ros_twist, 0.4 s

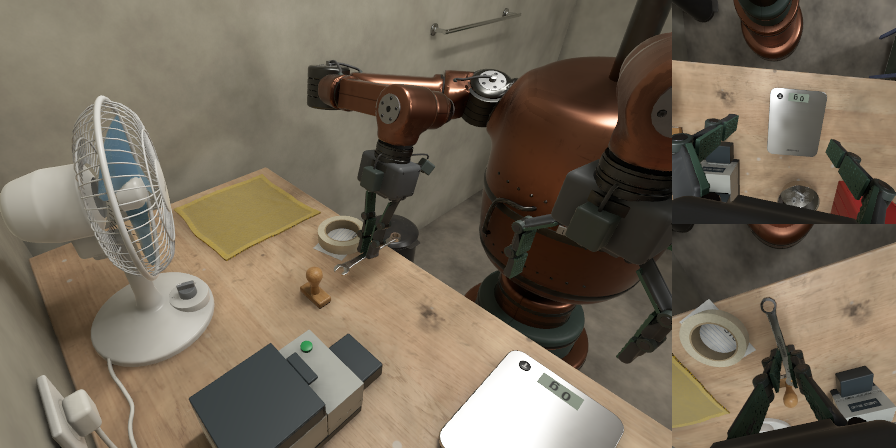R 525 -189 76, 24 0 -97, 3 100 0, 12. L 539 150 195, 0 0 -100, 18 98 0, 138. Camera 954 201 565, -53 -60 -60, -75 66 -1

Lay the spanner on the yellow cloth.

right_twist: {linear: {x: 0.035, y: -0.224, z: 0.002}, angular: {x: 0.00, y: 0.00, z: -0.10}}
right_gripper: {position: 0.000}
left_twist: {linear: {x: 0.000, y: 0.000, z: 0.000}, angular: {x: 0.00, y: 0.00, z: 0.00}}
left_gripper: {position: 0.138}
